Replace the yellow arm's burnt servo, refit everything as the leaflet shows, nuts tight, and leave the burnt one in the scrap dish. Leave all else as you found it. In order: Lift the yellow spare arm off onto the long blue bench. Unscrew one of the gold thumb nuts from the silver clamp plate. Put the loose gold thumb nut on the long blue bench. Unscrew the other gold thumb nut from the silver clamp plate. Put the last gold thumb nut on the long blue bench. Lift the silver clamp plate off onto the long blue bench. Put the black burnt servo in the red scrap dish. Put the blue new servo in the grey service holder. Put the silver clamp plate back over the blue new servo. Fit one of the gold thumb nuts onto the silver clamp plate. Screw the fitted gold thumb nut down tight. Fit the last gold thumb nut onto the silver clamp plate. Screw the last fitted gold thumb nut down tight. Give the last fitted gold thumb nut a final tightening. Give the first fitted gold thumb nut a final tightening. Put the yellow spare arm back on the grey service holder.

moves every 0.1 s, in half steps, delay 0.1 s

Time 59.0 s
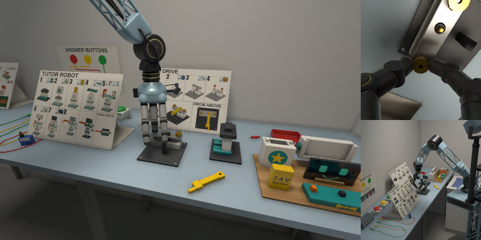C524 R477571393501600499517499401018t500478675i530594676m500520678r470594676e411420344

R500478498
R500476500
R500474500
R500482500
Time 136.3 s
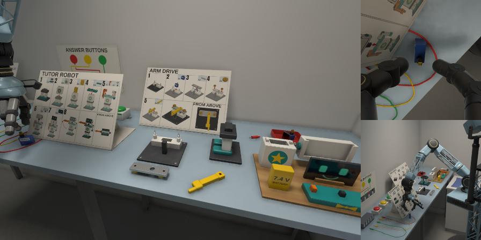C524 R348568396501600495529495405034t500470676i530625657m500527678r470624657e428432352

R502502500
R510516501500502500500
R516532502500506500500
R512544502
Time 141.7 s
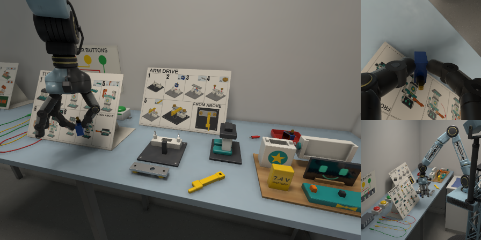C524 R420558372495600498407495464014t500480675i530594676m500518677r470594676e445401303

R605498466500568500500
R607498468500568500500
R607498472498572498500
R608498480498576498500
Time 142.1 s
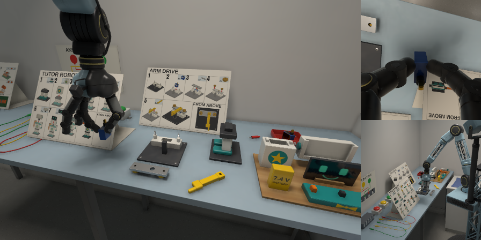C524 R443557365494600501401494514014t500480675i530594676m500518677r470594676e446398294

R608498494500584498500
R606500510500590498500
R590500538500594498500
R572500562500596498500
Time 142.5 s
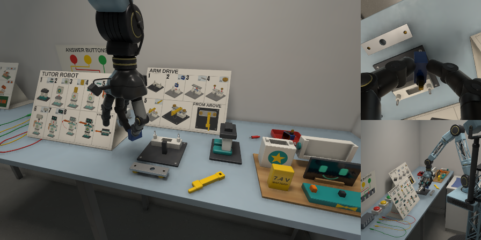C524 R466557365496600503430495571014t500480675i530594676m500518677r470594676e448398292

R560500579501594496500
R555502586501590496500
R549512585501586496500
R546526581501582496500
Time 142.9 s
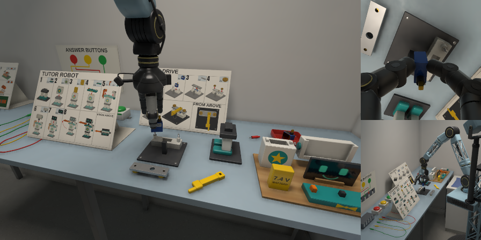C524 R479558382500600505491496600014t500480675i530594676m500518677r470594676e448403304

R531542559500558498500
R512554528500524498500
R499552506
R496542499502498498500
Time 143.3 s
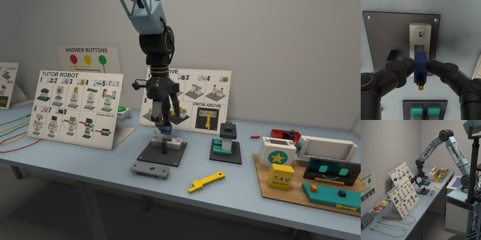C524 R485566391502600503526496596014t500480675i530594676m500518677r470594676e449411318

R496524501
R498510500
hold
hold
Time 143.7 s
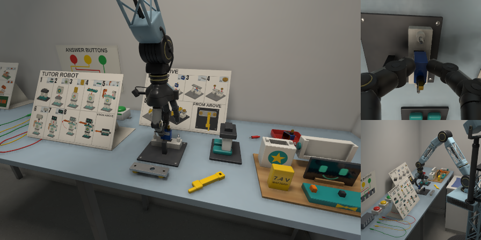C524 R485572391503600504525495597014t500480675i530594676m500518677r470594676e451414321

R500502498500500498500
R502504498
R502504500500500498500
R502504500
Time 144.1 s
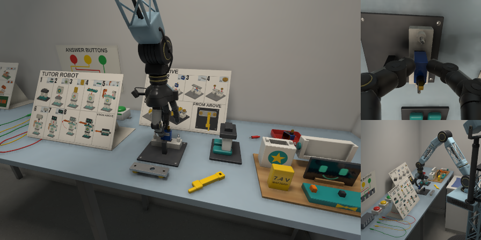C524 R485572391504600504525495597014t500480675i530594676m500518677r470594676e450414322

R500506500
R500506500
R500506500
R500506500
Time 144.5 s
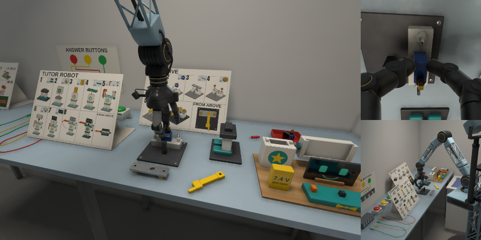C524 R485573391504600504525495597014t500480675i530594676m500518677r470594676e451414323

hold
R500502500
hold
hold
R500506500
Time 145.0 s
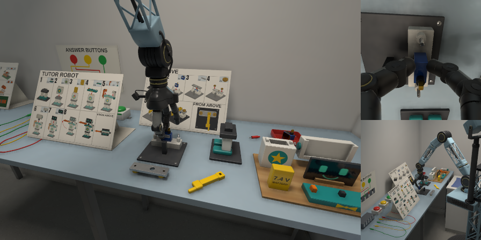C524 R485574391504600504525495597014t500480675i530594676m500518677r470594676e451415323

R500512500
R500516500
R500514500
R500510500
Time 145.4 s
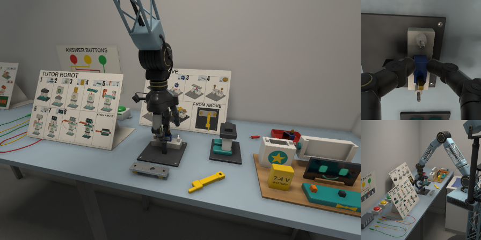C524 R485577391504600504525495597014t500480675i530594676m500518677r470594676e451416324

R500506500
hold
hold
Rt500511496m500483493
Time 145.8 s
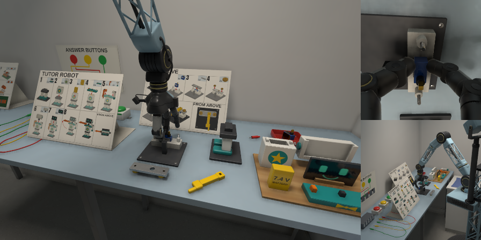C524 R485578391504600504525495597014t500480675i530594676m500518677r470594676e452417325

Rt500504499m500494498
Rt500499500m500500501
Rm500501500
Rt500499500
Rm500500499
Rt500497500i500504498m500503500r500504498
Rt500492500i500512494m500508500r500513494
Rt500489500i500516491m500510501r500517491
Rt500493501i500520488m500507501r500516490
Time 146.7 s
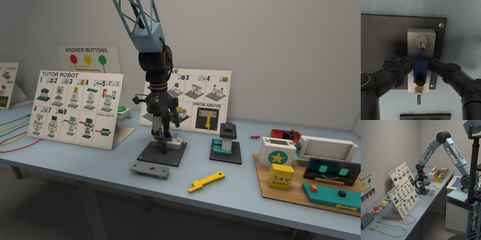C524 R485578391504600504525495597024t500476675i530599674m500523677r470600674e452417325

Ri500514491r500516489
Rt500499500i500510493r500513490
Ri500508494
Ri500506495r500503497
